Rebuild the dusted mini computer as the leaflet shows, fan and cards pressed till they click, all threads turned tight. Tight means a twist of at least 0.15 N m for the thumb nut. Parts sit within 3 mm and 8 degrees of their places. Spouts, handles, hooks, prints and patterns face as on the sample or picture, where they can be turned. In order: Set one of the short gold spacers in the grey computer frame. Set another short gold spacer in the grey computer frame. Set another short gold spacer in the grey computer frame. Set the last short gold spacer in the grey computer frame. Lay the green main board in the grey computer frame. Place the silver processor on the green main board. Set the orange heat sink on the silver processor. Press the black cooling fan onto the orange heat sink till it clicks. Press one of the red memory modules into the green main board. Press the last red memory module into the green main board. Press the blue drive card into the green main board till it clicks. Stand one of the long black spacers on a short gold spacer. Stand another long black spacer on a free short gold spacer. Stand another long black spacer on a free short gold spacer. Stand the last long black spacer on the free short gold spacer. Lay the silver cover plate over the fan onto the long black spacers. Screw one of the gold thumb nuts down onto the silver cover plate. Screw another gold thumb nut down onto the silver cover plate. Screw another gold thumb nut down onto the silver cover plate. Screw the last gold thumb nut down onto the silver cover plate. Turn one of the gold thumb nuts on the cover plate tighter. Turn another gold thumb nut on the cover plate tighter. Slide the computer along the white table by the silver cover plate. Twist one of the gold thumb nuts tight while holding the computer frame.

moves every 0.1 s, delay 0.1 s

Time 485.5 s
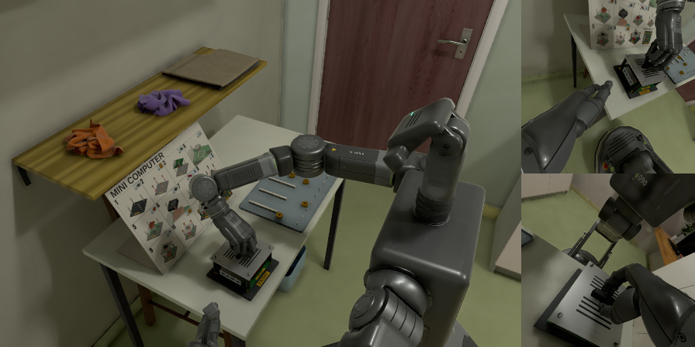C539 R487721437502600498585498447020t515529624i524565625m507564625r490540566l478539559e534666474 L485723374569562537568463436027t559398575i526360601m504352607r482357600l460381589e509665276

R502497500 L501499501500501501500t497498500
R501491500 L499500504500506506500t496499500i500499499l500498498
R502484501 L496502509500512513500
R504481506 L495503512500516517500
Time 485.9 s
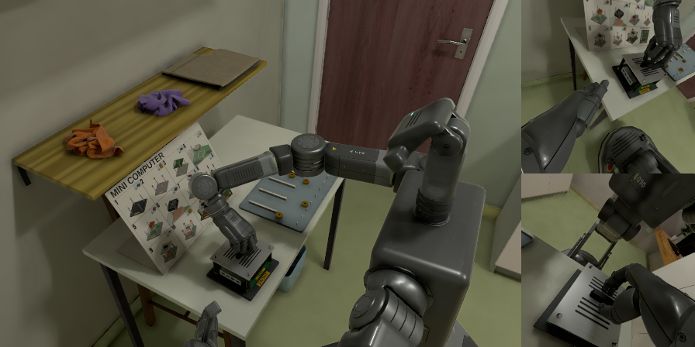C539 R487719437502600498585498447020t515529624i524565626m507564625r490540566l478539559e534666474 L484724375567567533566467432029t555396574i527356597m504347602r482355598l460377585e508666277

R507482513t500497500i500503500m500503500 L494504512500518519500
R513488523501499500500t500495500i500505500m500505500e510491521 L495504512500518519500
R519496532e517494530 L495504512500518519500
R522503539500499501500e521500534 L495504512500519520500
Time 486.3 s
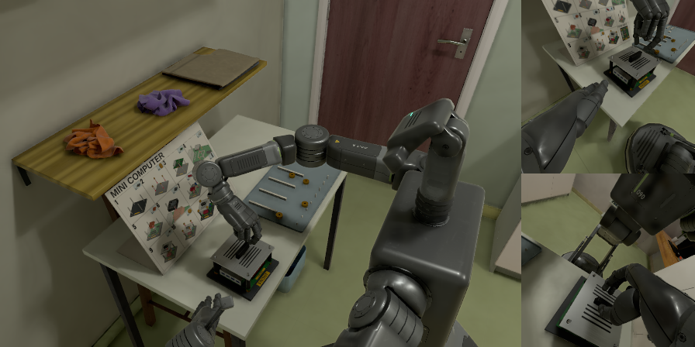C539 R492713446501600499585499447029t515525624i524569625m507569625r490540566l478539559e539662484 L480727380550585515550485415030t555396574i527356597m504347602r482355597l460377585e503675282

R524508543500498500500e524503533 L495504512500519520500
R525511544500498500500e524503531 L495505512500518519500
R525512543e525496529 L496506511500518519500
R525511544500499500500e525494527 L496506511500518520500
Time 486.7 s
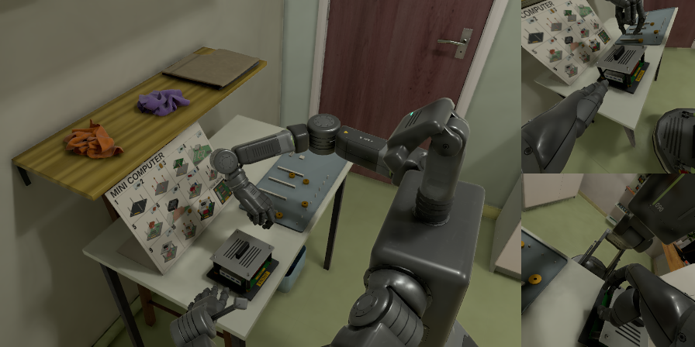C539 R502718465501600499586499449030t515525624i524569626m507569625r490540566l478539559e550662498 L477730384526596504527497404030t555396574i527356597m504347602r482355597l460377585e499680287

R524511543501498500500e524499523 L496506511500518520500
R523514541e524504520 L496507511500518519500
R522516540500499500500e523505518 L495509512500518519500
R520520536500499500500 L496515514500517518500
